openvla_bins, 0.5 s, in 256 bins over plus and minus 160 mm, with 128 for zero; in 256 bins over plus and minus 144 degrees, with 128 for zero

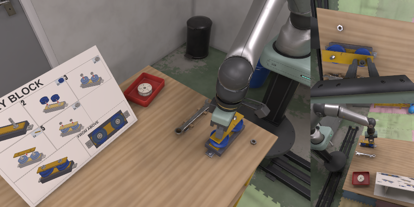R 202 83 710, 6 69 72, -52 64 -57, 26. Camera 662, -6 -69 -72

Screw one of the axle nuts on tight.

128 128 128 125 90 88 61
